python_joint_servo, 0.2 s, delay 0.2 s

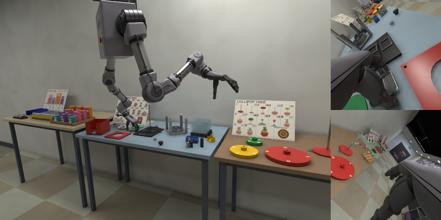R joints 5 12 122 146 92 -150, 480 -353 393, 5 -39 -92, 70 -64 31, 96, tips 15 -12 123, 26 105 124, 5 106 125, -16 106 122, -40 102 103. L joints -16 36 49 104 -48 -114, 162 491 16, -1 2 -100, -71 70 2, 72, tips 15 -3 125, 24 -90 126, 5 -91 125, -11 -40 66, -27 -38 60. Torso joints 735. Base. Camera -215 -1178 524, 38 90 -20, 92 -40 -4
right.servo_j([0.088, 0.208, 2.128, 2.549, 1.605, -2.618])
right.gripper.move(0.096)
right.move_thumb(0.015, -0.012, 0.123)
right.move_index(0.026, 0.105, 0.124)
right.move_middle(0.005, 0.106, 0.125)
right.move_ring(-0.016, 0.106, 0.122)
right.move_little(-0.040, 0.102, 0.103)
left.servo_j([-0.272, 0.625, 0.857, 1.809, -0.839, -1.988])
left.gripper.move(0.072)
left.move_thumb(0.015, -0.003, 0.125)
left.move_index(0.024, -0.090, 0.126)
left.move_middle(0.005, -0.091, 0.125)
left.move_ring(-0.011, -0.040, 0.066)
left.move_little(-0.027, -0.038, 0.060)
torso.move(0.735)
base.move(0.000, 0.000, 0.000)

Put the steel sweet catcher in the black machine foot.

right.servo_j([0.088, 0.210, 2.128, 2.550, 1.605, -2.618])
left.servo_j([-0.274, 0.624, 0.861, 1.802, -0.836, -1.981])
left.gripper.move(0.064)
left.move_thumb(0.015, -0.007, 0.125)
left.move_index(0.024, -0.086, 0.126)
left.move_middle(0.005, -0.086, 0.125)
left.move_ring(-0.011, -0.040, 0.067)
